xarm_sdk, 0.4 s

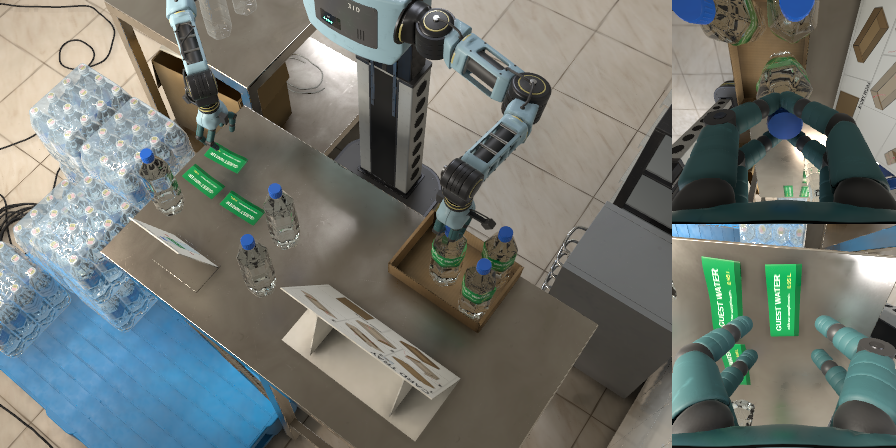R 442 -214 122, 0 0 -100, -100 -6 0, 56, tips 19 -36 131, 19 36 132, -19 36 131, -19 -36 131. L 419 519 321, -1 -1 -100, 100 -1 -1, 0, tips 20 2 128, 19 -8 129, -19 -7 129, -19 8 129. Base. Camera 1164 836 1840, -35 -31 -88, -59 80 -5
right.set_servo_cartesian([442.5, -214.0, 122.4, 179.8, -0.1, -86.4])
right.set_gripper_position(425)
right.move_thumb(18.9, -36.0, 131.2)
right.move_index(18.6, 36.1, 131.5)
right.move_middle(-18.6, 36.2, 131.0)
right.move_ring(-18.6, -35.5, 131.2)
left.set_servo_cartesian([419.2, 518.9, 321.2, -179.3, 0.3, 89.5])
left.set_gripper_position(0)
left.move_thumb(20.4, 2.4, 128.1)
left.move_index(18.6, -7.5, 129.2)
left.move_middle(-18.6, -6.6, 128.7)
left.move_ring(-18.6, 7.7, 129.5)
base.move(0.0, 0.0, 0.0)

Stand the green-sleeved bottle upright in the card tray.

right.set_servo_cartesian([442.2, -214.2, 122.6, 179.8, 0.0, -86.4])
right.set_gripper_position(428)
right.move_thumb(18.9, -36.1, 131.2)
right.move_index(18.6, 36.4, 131.6)
right.move_middle(-18.6, 36.5, 131.1)
right.move_ring(-18.6, -35.7, 131.1)
left.set_servo_cartesian([420.9, 524.0, 280.6, -179.3, 0.2, 89.5])
left.move_thumb(18.4, -20.5, 111.8)
left.move_index(18.6, 30.4, 97.2)
left.move_middle(-18.6, 28.7, 98.7)
left.move_ring(-18.6, -30.9, 97.1)
